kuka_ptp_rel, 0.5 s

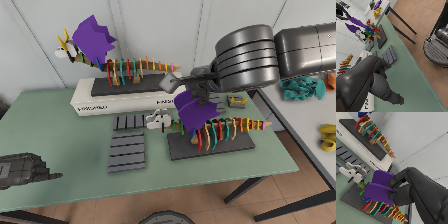R joints 118 45 -94 138 72 -92 87, 366 -139 1103, 8 -12 -99, 100 5 7, 0, tips 13 38 124, 24 53 125, 5 54 125, -10 42 56, -22 42 51. L joints 98 104 -111 127 114 -54 -82, 280 337 932, 26 0 -96, -5 100 -2, 61, tips 15 6 125, 15 -96 127, 6 -44 74, -10 -40 66, -22 -39 60. Torso joints 313. Base. Head -8 47. Camera 80 -9 1401, 65 -9 -75, -14 -99 0

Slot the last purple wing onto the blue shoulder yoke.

R: PTP_REL {A1 -0.98, A2 0.06, A3 -0.93, A4 1.89, A5 -2.84, A6 -0.03, A7 1.88}
R: GRIP(0.0)
R: SET_thumb({thumb_x 1.3, thumb_y 0.6, thumb_z -0.1})
L: GRIP(60.7)
